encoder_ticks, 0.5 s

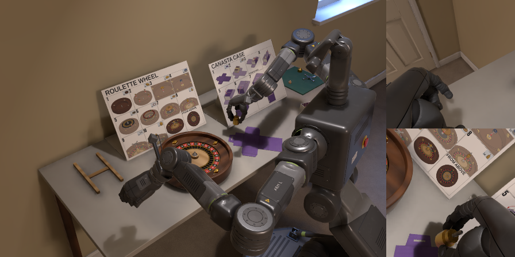R joints 112 33 -106 128 -122 80 -80, 433 -70 878, -1 0 -100, 100 2 -1, 22, tips 15 29 124, 23 65 126, 7 65 125, -10 43 56, -22 42 51. L joints 86 98 -76 116 -126 70 -78, 440 542 923, 38 -15 -91, -36 -93 1, 29, tips 15 -16 124, 15 -78 125, 6 -43 74, -10 -40 66, -22 -39 59. Torso joints 205. Base. Camera -211 1104 1824, 48 -64 -60, -80 -60 1
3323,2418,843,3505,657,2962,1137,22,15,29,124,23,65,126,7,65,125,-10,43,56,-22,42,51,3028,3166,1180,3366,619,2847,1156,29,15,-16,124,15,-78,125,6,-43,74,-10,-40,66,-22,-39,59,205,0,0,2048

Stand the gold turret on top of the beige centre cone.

3316,2194,885,3319,696,2905,1057,7,16,41,121,23,59,124,6,61,123,-10,44,56,-21,41,52,3032,3168,1184,3368,623,2851,1153,30,15,-16,124,15,-78,125,6,-43,73,-10,-40,65,-21,-39,59,202,0,0,2048
